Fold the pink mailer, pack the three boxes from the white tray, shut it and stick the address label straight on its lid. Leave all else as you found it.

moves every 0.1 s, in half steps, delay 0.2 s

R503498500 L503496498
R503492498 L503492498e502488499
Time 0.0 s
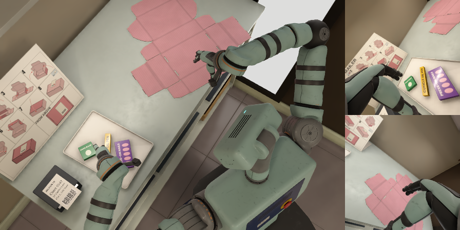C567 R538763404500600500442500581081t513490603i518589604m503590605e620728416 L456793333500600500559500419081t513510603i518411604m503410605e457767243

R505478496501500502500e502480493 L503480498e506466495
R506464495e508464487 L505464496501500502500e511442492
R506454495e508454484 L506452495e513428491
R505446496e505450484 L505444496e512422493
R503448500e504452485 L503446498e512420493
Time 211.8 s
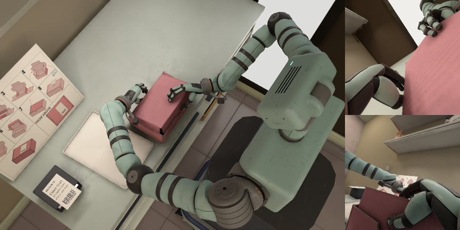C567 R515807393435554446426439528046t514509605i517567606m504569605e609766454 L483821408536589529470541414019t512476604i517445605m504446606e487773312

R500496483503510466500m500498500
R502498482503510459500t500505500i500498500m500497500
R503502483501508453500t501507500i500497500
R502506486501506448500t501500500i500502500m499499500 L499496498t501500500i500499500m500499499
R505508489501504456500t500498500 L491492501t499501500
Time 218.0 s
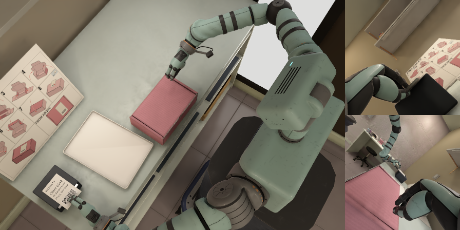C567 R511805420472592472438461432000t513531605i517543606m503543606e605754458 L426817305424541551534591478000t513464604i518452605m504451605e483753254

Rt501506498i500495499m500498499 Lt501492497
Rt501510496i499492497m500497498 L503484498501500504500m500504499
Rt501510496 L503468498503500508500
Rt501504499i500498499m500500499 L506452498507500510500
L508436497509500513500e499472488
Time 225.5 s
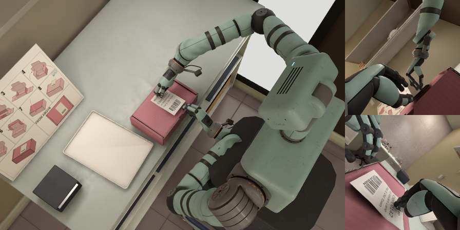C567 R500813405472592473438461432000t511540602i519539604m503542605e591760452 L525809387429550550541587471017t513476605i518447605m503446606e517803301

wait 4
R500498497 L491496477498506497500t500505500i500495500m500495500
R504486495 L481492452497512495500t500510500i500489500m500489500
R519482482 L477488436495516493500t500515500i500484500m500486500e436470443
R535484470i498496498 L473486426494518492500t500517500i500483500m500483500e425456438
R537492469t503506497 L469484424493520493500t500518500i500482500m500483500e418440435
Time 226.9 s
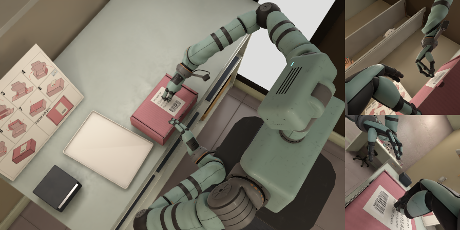C567 R508813399472592473438461432000t510538603i518538604m503542605e595756455 L513805363451562561538578451081t513507604i518414605m503413605e484775277

R503492498t503500500i499499500m500498499 L409474478469540487500
R507482495t503503499i499497498m501497498 L407474482466540487500
R521482485t503508497i499493497m501495497 L412476489468540486500
R538488474t503509497 L421476492471538486500
R536496475 L437480493475530488500
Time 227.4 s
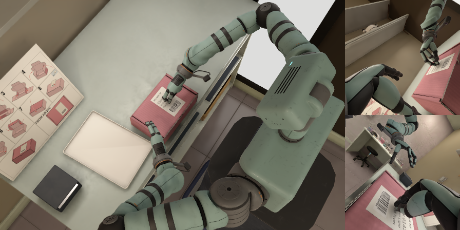C567 R509812398472592473438461432000t511538603i518541605m503542605e596753456 L490800357481581555523558422081t513510603i518411604m503411605e476727265

R525504480 L455486495480522492500
R515512490 L476494497488512496500
R508516494 L492498499
R505510497t502500500i499499499m500498499
Rt502499500i499500500m500499500
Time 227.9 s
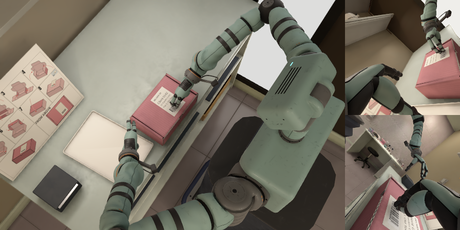C567 R515813394472592473438461432000t511539603i518540605m504542605e597752457 L477797356498591542509542410081t513510603i518411604m503411605e478721260

R502490499t503503499i499496498m500497498
R504476502t503505498i499494497m500496498e498478504
R513450515t502493503i500506502m500508502e515462511
R525432529t501470504i501530503m499531503e540458516
R535438546500502500500t500459502i501541501m500540501e562470515
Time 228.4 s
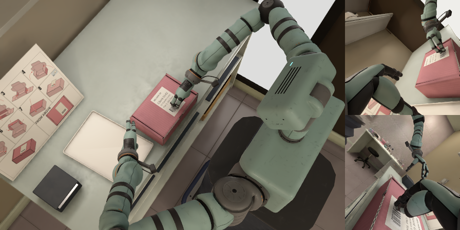C567 R516810394472592473438461432000t511539603i518541605m503542605e599747458 L477797356498591542509542410081t513510603i518411604m503411605e478721260

R540454560498506501500t501460498i499536498m501535498e574480512 L504496499
R541474576497522500500i499522496e583482508
R540486589496540501500t501487497m501510498e589478501
R537492596497552502500
R533494596497558502500m500502499
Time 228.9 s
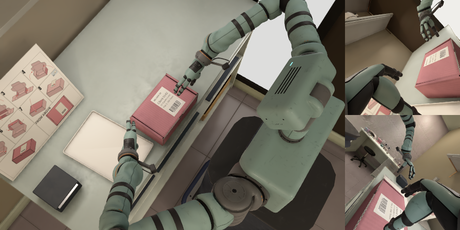C567 R525798411469592476430460441081t512493604i518586605m504587606e620739461 L477797356498591542509542410081t513510603i518411604m503411605e478721260

R527496581496550501500
R521496561497540502500
R510496532498522501500
R504498509
hold
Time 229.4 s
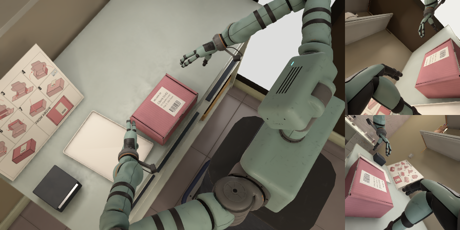C567 R532797432459590488413457476081t512490603i518589604m504590605e630730459 L477797356498591542509542410081t513510603i518411604m503411605e478721260

hold
R502496499
hold
L503496498
L504496499
R502498499500502500500
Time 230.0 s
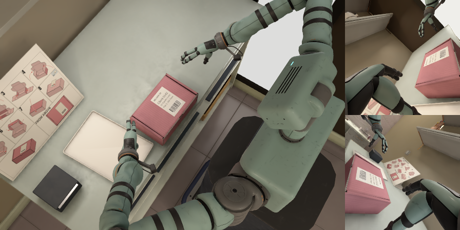C567 R532797433459591489412458478081t512490603i518589604m504590605e630729459 L477797356498591542509542410081t513510603i518411604m503411605e478720260

hold
R500496497
hold
hold
hold
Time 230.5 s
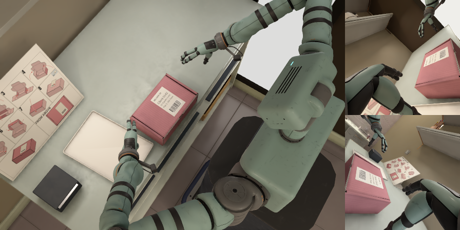C567 R532797433459591489412458479081t512490603i518589604m504590605e630728459 L477797356498591542509542410081t513510603i518411604m503411605e478720260

hold
hold
hold
hold
hold
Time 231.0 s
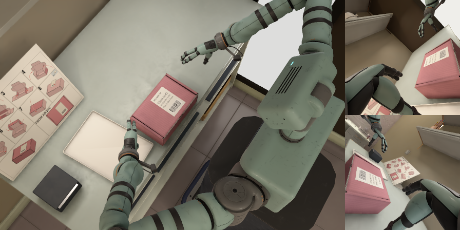C567 R532797433459591489412458479081t512490603i518589604m504590605e630728459 L477797356498591542509542410081t513510603i518411604m503411605e478720260

hold
hold
hold
hold
hold
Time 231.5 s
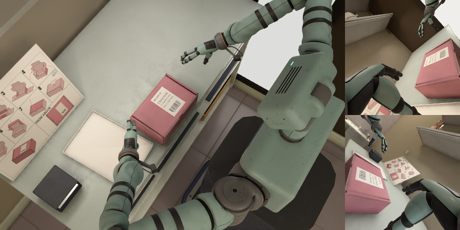C567 R532797433459591489412458479081t512490603i518589604m504590605e630728459 L477797356498591542509542410081t513510603i518411604m503411605e478720260

done
